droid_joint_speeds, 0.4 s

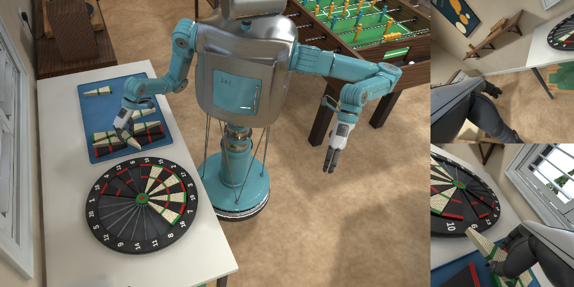R joints -7 13 28 131 17 -86 7, 362 -411 83, 0 1 -100, 93 -36 -1, 17, tips 16 24 124, 16 68 126, 6 45 62. L joints -52 70 72 140 72 -73 33, 353 399 271, 0 0 -100, -100 0 0, 96, tips 15 12 123, 21 -106 124, 4 -106 125. Torso joints 303. Base. Camera 1184 243 1149, -64 -20 -74, -32 95 3

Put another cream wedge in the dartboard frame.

[0.80, -0.05, -1.11, -0.56, -1.14, -0.39, 1.27, 0.98, 0.000, 0.000, 0.000, 0.000, 0.000, 0.000, 0.000, 0.000, 0.000, 0.00, 0.00, -0.01, 0.00, -0.01, 0.01, 0.00, 0.00, 0.000, 0.000, 0.000, 0.000, 0.000, 0.000, 0.000, 0.000, 0.000, 0.002, 0.000, 0.000, 0.000]
